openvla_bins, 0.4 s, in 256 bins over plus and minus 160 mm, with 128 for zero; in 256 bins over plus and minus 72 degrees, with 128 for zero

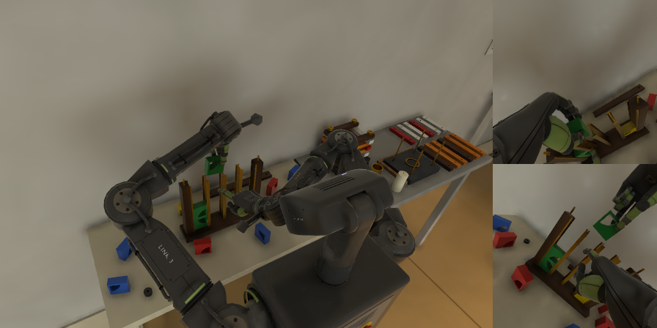R -27 166 1051, -21 58 78, -57 -73 38, 0, tips 28 84 87, 27 143 96, 6 40 64, -10 38 59, -21 38 54. L -83 -17 1024, 4 72 69, 49 59 -65, 18, tips 15 -30 124, 24 -63 125, 6 -63 125, -10 -42 56, -22 -42 51. Base. Camera 1736, 5 -75 -66

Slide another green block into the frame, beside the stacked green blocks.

116 115 140 128 128 128 0 128 128 128 128 128 128 128 128 128 128 128 128 128 128 128 126 135 136 129 127 127 9 128 128 128 128 128 128 128 128 128 128 128 128 128 128 128 128 128 128
